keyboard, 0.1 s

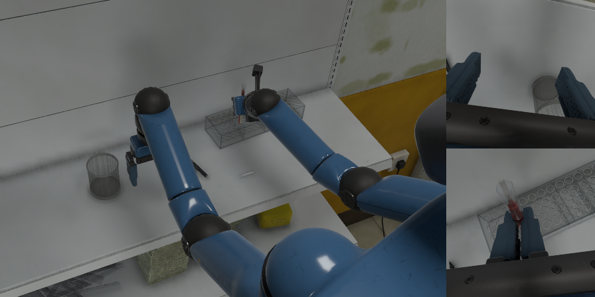R 123 1069 1215, -17 67 72, 97 0 23, 9. L -101 1054 931, 0 100 0, -90 0 -43, 94. Camera 1205, 5 72 70, 100 -6 0

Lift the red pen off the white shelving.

R> a1 r17 s2 k1 j1 x9
